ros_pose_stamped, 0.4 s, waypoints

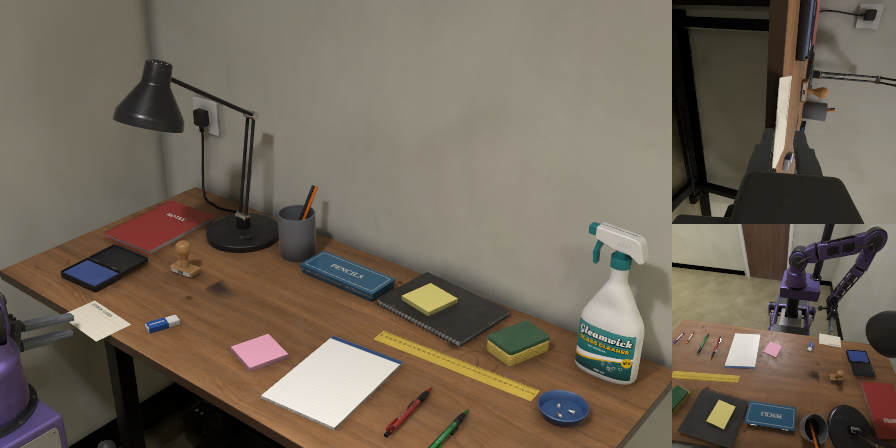R 312 252 16, 97 -7 -22, 22 -1 98, 21. Camera -397 -1036 912, 67 59 -45, 65 -76 -2
pose: {position: {x: 0.3119, y: 0.2522, z: 0.0159}, orientation: {x: 0.569, y: 0.533, z: 0.427, w: 0.458}}
gripper: {position: 0.0210}

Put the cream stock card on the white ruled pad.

pose: {position: {x: 0.3389, y: 0.2507, z: 0.0012}, orientation: {x: 0.518, y: 0.486, z: 0.479, w: 0.515}}
